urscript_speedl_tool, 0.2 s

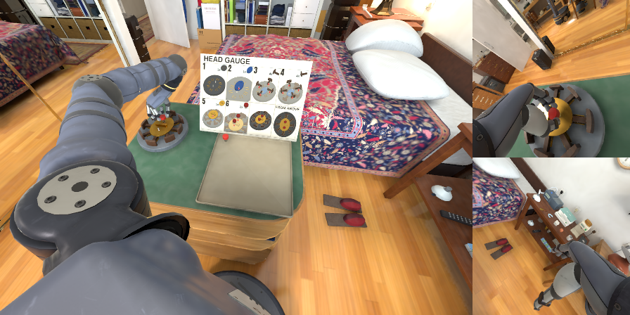R 476 260 163, 0 100 0, 97 0 23, 96, tips 15 -12 123, 21 106 124, 4 106 125, -13 107 122, -28 104 102. L -312 485 631, 0 100 0, 91 0 41, 18, tips 16 -30 124, 24 -63 126, 6 -64 125, -10 -40 63, -21 -39 57. Base. Camera 553, 0 77 64, 100 0 0

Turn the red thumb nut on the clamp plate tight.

speedl(in_tool([0.000, 0.000, 0.000, 0.00, 0.00, 0.00]), a=5) # right
rq_move(0) # right
set_thumb([0.000, 0.000, 0.000]) # right
set_index([0.000, 0.000, 0.000]) # right
set_middle([0.000, 0.000, 0.000]) # right
set_ring([0.000, 0.000, 0.000]) # right
set_little([0.000, 0.000, 0.000]) # right
speedl(in_tool([0.001, -0.002, 0.000, -0.03, -0.01, 2.05]), a=5) # left
rq_move(245) # left
set_thumb([0.000, 0.002, 0.004]) # left
set_index([0.000, 0.000, 0.000]) # left
set_middle([0.000, 0.000, 0.000]) # left
set_ring([0.000, 0.000, -0.011]) # left
set_little([0.002, 0.000, -0.009]) # left
set_base([0.000, 0.000, 0.00])
